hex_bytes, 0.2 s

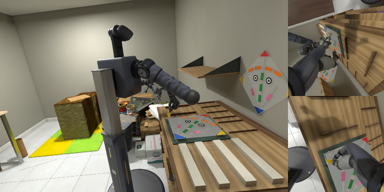R 174 478 1135, -38 87 -32, 72 49 49, 0, tips 16 40 124, 18 51 125, 7 45 63, -10 43 56, -22 42 51. L 149 403 1409, 89 45 -4, 17 -23 96, 0, tips 33 -78 95, 27 -143 97, 5 -41 64, -10 -37 61, -22 -37 55. Base. Camera 1427, -3 27 96, 99 11 0

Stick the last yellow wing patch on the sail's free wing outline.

7F67D785F8337AC84DFFF800800800800800800800800800800800800800800800800800800800800800FFF800800800800800800800800800800800800800800800800800800
